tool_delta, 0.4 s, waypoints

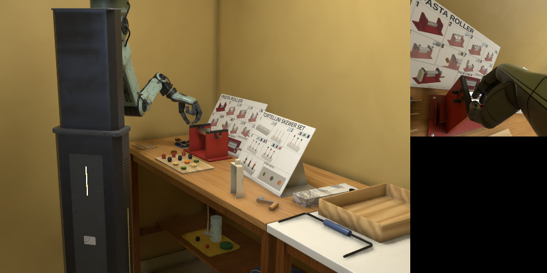R -65 511 2526, 21 98 -1, 98 -21 -7, 22, tips 21 34 149, 31 75 150, 7 74 149, -13 52 68. Base. Camera 1523, 0 23 97, 100 -1 0

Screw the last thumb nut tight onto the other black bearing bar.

R507510496488500498532t497482499i500516500m501516501r500497510 B500500500
